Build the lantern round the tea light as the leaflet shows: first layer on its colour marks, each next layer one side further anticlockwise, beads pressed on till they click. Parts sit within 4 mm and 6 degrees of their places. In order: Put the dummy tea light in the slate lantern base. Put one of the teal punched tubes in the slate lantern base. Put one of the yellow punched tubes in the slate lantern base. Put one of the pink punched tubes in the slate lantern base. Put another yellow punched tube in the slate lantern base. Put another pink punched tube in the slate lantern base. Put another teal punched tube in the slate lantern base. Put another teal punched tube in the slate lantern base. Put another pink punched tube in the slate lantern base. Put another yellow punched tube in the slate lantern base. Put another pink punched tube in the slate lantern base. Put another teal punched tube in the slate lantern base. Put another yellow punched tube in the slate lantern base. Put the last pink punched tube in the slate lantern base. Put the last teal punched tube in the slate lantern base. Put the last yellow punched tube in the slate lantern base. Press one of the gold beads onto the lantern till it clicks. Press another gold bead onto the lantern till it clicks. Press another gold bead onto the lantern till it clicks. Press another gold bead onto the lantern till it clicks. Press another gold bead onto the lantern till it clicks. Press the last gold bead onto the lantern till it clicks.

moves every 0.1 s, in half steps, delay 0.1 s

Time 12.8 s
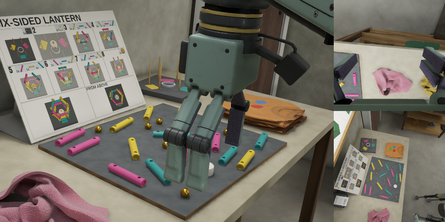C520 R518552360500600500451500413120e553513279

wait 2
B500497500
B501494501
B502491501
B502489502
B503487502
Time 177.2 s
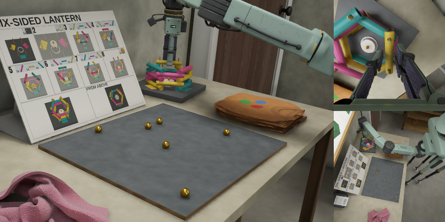C520 R508578612500600500495500600025e536523526

R501462499500500500507
R502446493
R509446475
R518458447500496500500
R526478420500494500500
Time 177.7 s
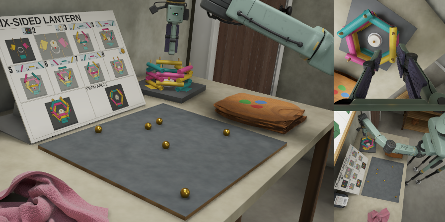C520 R509567608500600500494500600032e537518524

R532494406500494500500
R535506400499494499500e484508391
R535510400500492497500e487520394
R534512396500492497500e499508391
R535510398499494499500e508498396
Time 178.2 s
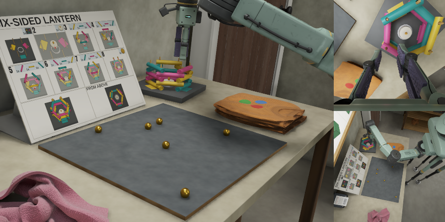C520 R518567583499600501488499599032e534515497

R537510399499494499500
R535512400499492499500
R534512399499492499500
R535510400500494497500
R537512396500494497500
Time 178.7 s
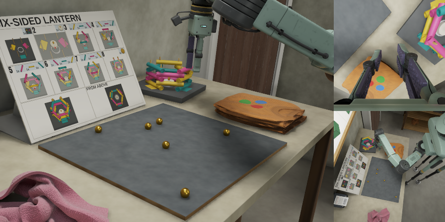C520 R527569556499600500482499598032e539514469

R535512398499492499500
R535510398499492499500
R535510400499494499500
R535512400499494499500e566526410
R535512400499492499500
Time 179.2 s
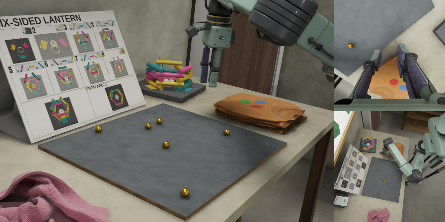C520 R537572529499600501476499597032e553516443

R534516399499492499500
R534524402499494499500e595516423
R529540414499494499500
R521556435
R512560461
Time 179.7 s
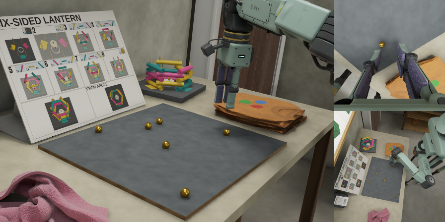C520 R545578507499600500470499595032e576523422

R506548483
R503528497
R500512500
R500502500500498500500
hold
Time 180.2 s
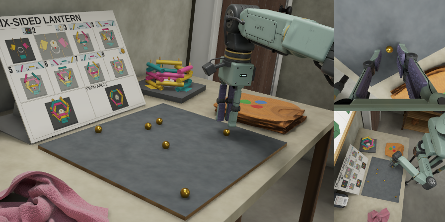C520 R547588501500600500470500595032e581529418

hold
R500516500
R500532500500500500490
R500536500
R500528500
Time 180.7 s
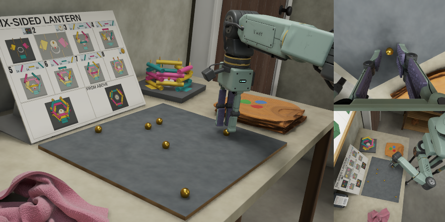C520 R547593501500600500469500595030e580530418

R500516500
hold
R500500500
R500500500500500500478
hold
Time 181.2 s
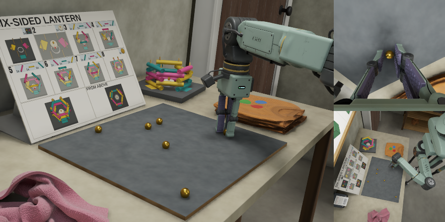C520 R547596501500600500469500595022e580532417

hold
hold
hold
hold
hold
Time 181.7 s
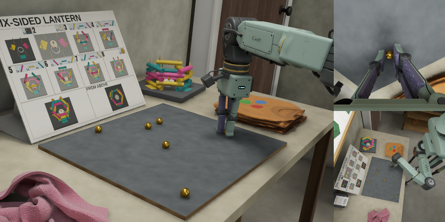C520 R547596501500600500469500595016e580532417

hold
R500486500
R500470500
R497444506
R493426515
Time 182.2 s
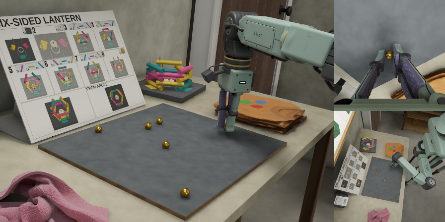C520 R547591502500600500469500595015e580531417

R488422539
R480430560
R472450581500498500500e423456564
R468468591500496500500e416464577
R465480597500496500500e417472581
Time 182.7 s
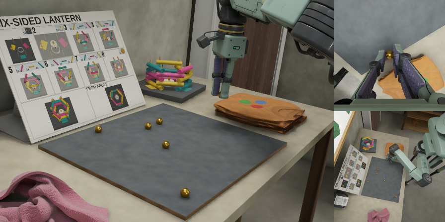C520 R542574514500600500468500595015e569519428

R465484600e412502584
R466488598503496500500e420512584
R466488598e433500589
R466486598501496501500e448484591
R465486600e455482595
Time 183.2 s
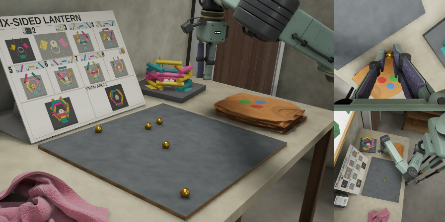C520 R532569542501600500465501594015e548516451

R465488597501498501500e462486594
R463488598501496501500e466490595
R466488595e472494595
R466488595501496501500e478498596
R468496591
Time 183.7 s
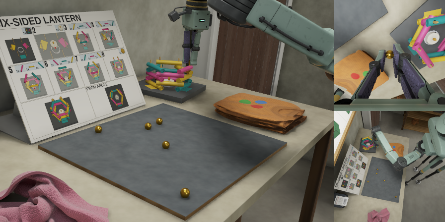C520 R523566569501600500462501593015e537513477

R472506579500498503500
R479516553
R488520525
R496514507
hold
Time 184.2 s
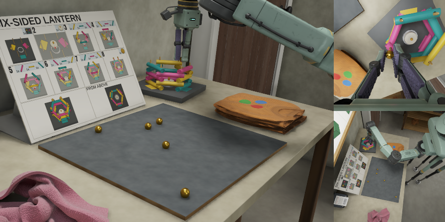C520 R518568583500600499461501592015e534514495

hold
hold
R500508500
R500516500
R500520500
R500520500
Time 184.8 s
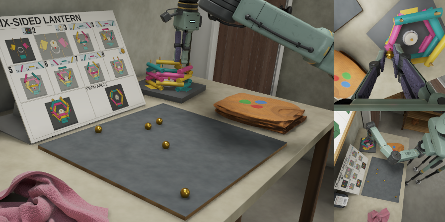C520 R518570584500600500461500592015e534515495

R500522500
R499522501
R499518501
R496524501
R496528501
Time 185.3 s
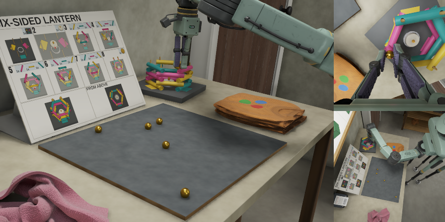C520 R518574584499600500461500592015e533517495

R496528501
R496530501
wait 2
R499512501
R500498500
R500496500
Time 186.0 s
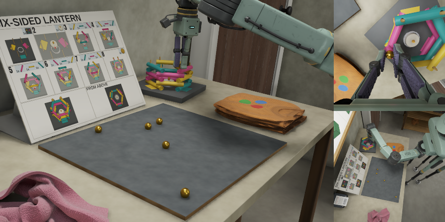C520 R518574584500600500461500592015e533517495

hold
hold
R500500500
hold
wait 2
R500500500500500500510
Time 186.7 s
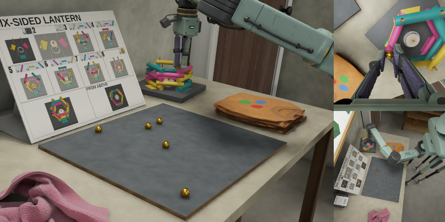C520 R518574584500600500461500592015e533517495

hold
hold
hold
R500494500500500500506
R500478497
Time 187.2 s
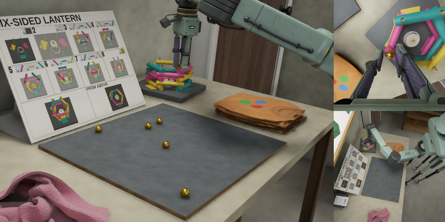C520 R518574584500600500461500592026e533517495

R497464489
R492460463
R486470436
R481490410
R477506395
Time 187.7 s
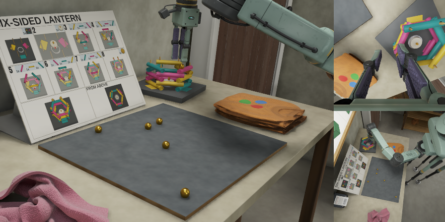C520 R516566574500600500461500592032e535513488

R477514392
R476518388
R479518391e528522407
R477518392
R477518392
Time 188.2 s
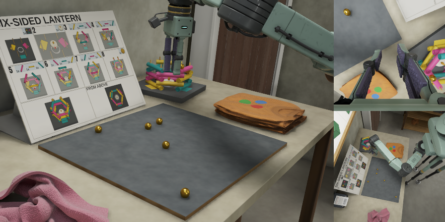C520 R510570544500600500461500592032e541516462

R477520392
R476526390500498500500
R479538402
R484556422
R490566446
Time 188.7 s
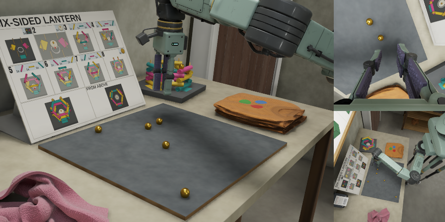C520 R504578517500600501460499592032e552522442

R495554474
R499538493
R500516500
hold
hold
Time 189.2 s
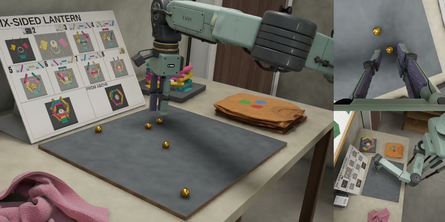C520 R503588512500600500460500592032e554528437

hold
R500516500
R501532499500500500490
R503538500
R500528500
R500516500
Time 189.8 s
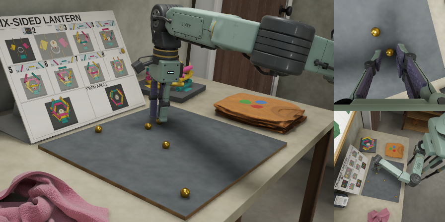C520 R503593512500600500460500592026e554530437

hold
hold
R500500500500500500478
hold
hold
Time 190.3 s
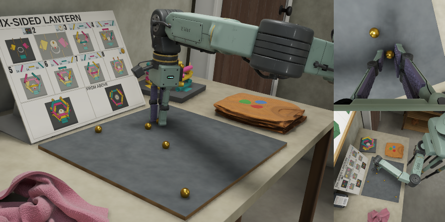C520 R503596512500600500460500592019e554531436

hold
hold
hold
hold
hold
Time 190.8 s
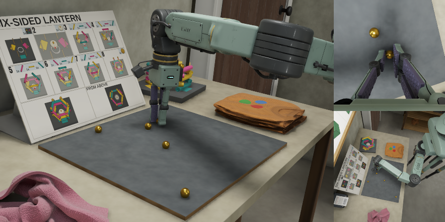C520 R503596512500600500460500592016e554531436

R500484500
R499466501e500490503
R500438508500502500500e498476510
R499418523500504500500e492464521
R500416550500508500500
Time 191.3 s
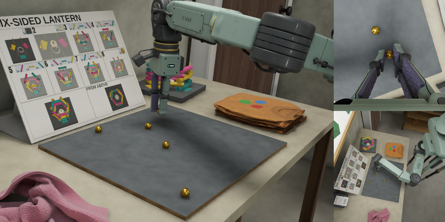C520 R503586513500600500461500592015e554529437

R499430575499510499500
R498450596499512499500
R497468605500514500500
R497480607501516501500
R497484610501516501500
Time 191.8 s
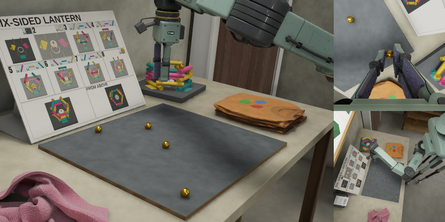C520 R503571535500600500471501596015e545520453

R496484612500516500500
R497482610500516500500
R499482609501516501500
R499484606501516501500
R497492605501514501500
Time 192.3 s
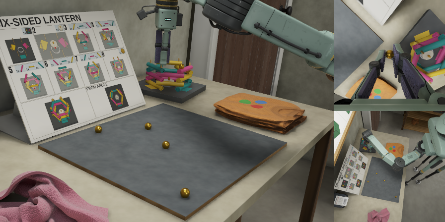C520 R502567562501600499484501599015e535517479

R496502595501512501500
R498514565501510501500
R499520534
R498514510
hold
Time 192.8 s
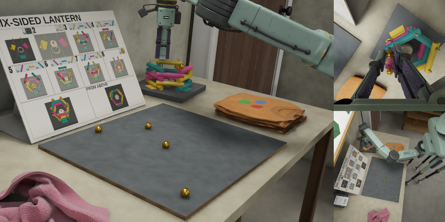C520 R502569583500600500494500600015e532519499

hold
hold
R500508500
R500516500
R499520499
R499520499
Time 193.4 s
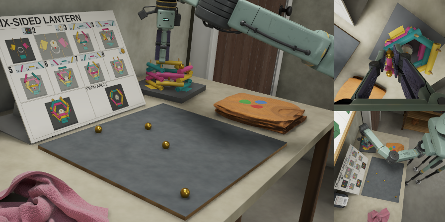C520 R501570583500600500494500600015e532520499

R500522500
R499522501
R499520501
R499524501
R496528501
